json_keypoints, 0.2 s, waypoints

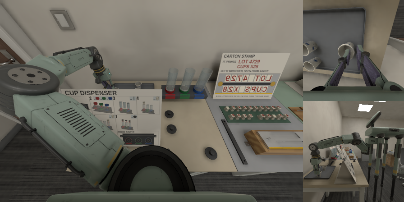R 753 281 66, 0 -15 -99, 0 99 -15, 17. Base. Head 0 50. Camera 233 0 555, 64 0 -77, 0 -100 0
{"arm": {"points": [753.7, 299.0, 184.4, 753.3, 263.0, 68.4, 753.5, 299.6, 63.0]}, "base": [0.0, 0.0, 0.000], "head": [0.000, 0.874]}

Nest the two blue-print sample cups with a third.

{"arm": {"points": [753.8, 299.4, 177.1, 753.5, 262.9, 61.3, 753.6, 299.4, 55.7]}, "base": [-0.1, -0.2, 0.000]}
